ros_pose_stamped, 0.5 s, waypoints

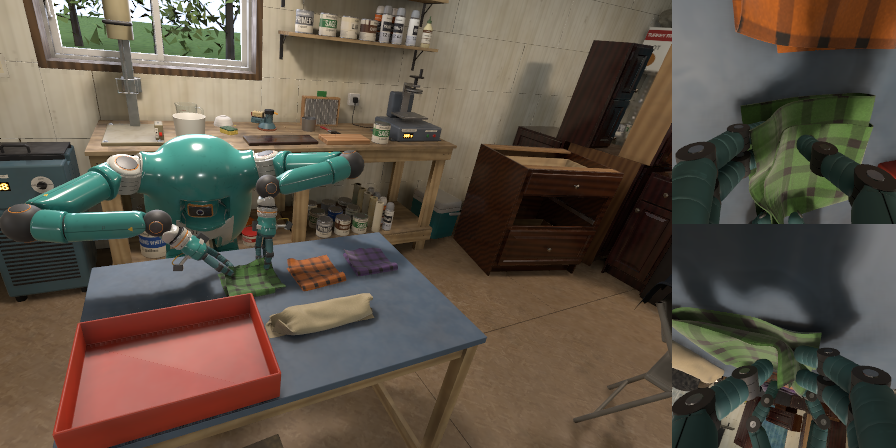R 445 24 34, 17 73 -66, -96 -2 -27, 18, tips 0 -18 145, 12 17 147, -12 17 147. L 441 137 37, 27 -9 -96, 96 2 27, 21, tips 0 20 146, 12 -18 147, -12 -18 147. Base. Camera 1376 -113 689, -79 40 -46, 40 91 11
right_pose: {position: {x: 0.4454, y: 0.0239, z: 0.0339}, orientation: {x: -0.689, y: 0.596, z: 0.193, w: 0.364}}
right_gripper: {position: 0.0181}
right_thumb: {thumb_x: 0.0000, thumb_y: -0.0182, thumb_z: 0.1455}
right_index: {index_x: 0.0115, index_y: 0.0170, index_z: 0.1466}
right_middle: {middle_x: -0.0115, middle_y: 0.0172, middle_z: 0.1466}
left_pose: {position: {x: 0.4413, y: 0.1367, z: 0.0373}, orientation: {x: 0.699, y: 0.701, z: 0.064, w: 0.130}}
left_gripper: {position: 0.0207}
left_thumb: {thumb_x: 0.0000, thumb_y: 0.0198, thumb_z: 0.1457}
left_index: {index_x: 0.0115, index_y: -0.0181, index_z: 0.1469}
left_middle: {middle_x: -0.0115, middle_y: -0.0180, middle_z: 0.1468}
base: {forward: 0.0000, left: 0.0000, turn_left: 0.000}

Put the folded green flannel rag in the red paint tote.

right_pose: {position: {x: 0.4302, y: 0.0239, z: 0.0404}, orientation: {x: -0.681, y: 0.612, z: 0.223, w: 0.335}}
right_gripper: {position: 0.0336}
right_thumb: {thumb_x: 0.0000, thumb_y: -0.0260, thumb_z: 0.1455}
right_index: {index_x: 0.0115, index_y: 0.0249, index_z: 0.1468}
right_middle: {middle_x: -0.0115, middle_y: 0.0249, middle_z: 0.1466}
left_pose: {position: {x: 0.4258, y: 0.1361, z: 0.0431}, orientation: {x: 0.701, y: 0.706, z: 0.032, w: 0.100}}
left_gripper: {position: 0.0339}
left_thumb: {thumb_x: 0.0000, thumb_y: 0.0258, thumb_z: 0.1458}
left_index: {index_x: 0.0115, index_y: -0.0247, index_z: 0.1470}
left_middle: {middle_x: -0.0115, middle_y: -0.0248, middle_z: 0.1469}
